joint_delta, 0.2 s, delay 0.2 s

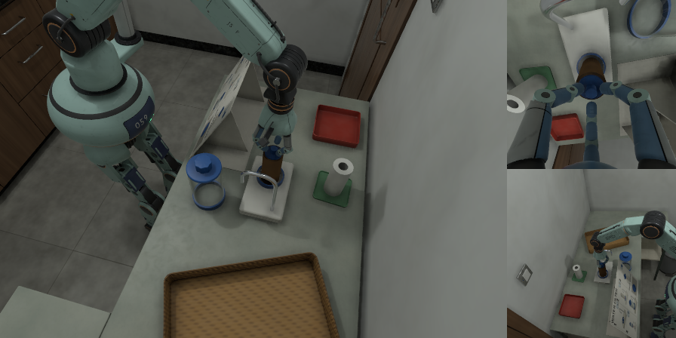R joints 1 38 84 0 54 -150, 572 -13 185, 0 -1 -100, -86 51 0, 29, tips 0 -22 147, 20 12 146, -20 11 147. Torso joints 316. Base. Camera 712 -509 828, -21 52 -83, 91 41 3

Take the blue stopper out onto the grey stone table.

R501506503500490499472t500510499i492496499m509494498 B500500500
